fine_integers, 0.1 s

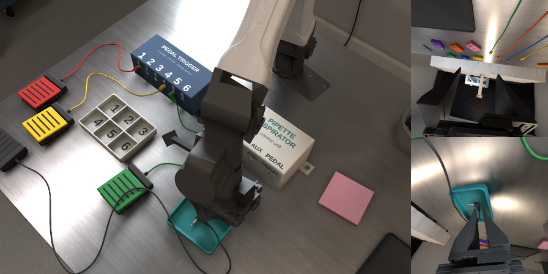R 435 -158 26, 23 30 -93, -95 -11 -27, 14. L 304 311 125, 74 -9 -67, 11 99 -1, 75. Camera 591 33 685, -34 -40 -85, -75 66 -1
43492,-15813,2582,-20935,17886,293,1386,30362,31120,12477,1256,22962,-665,7500

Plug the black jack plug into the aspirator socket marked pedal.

43643,-15697,2013,-20935,17886,293,1386,30363,31119,12476,1257,22962,-665,7500
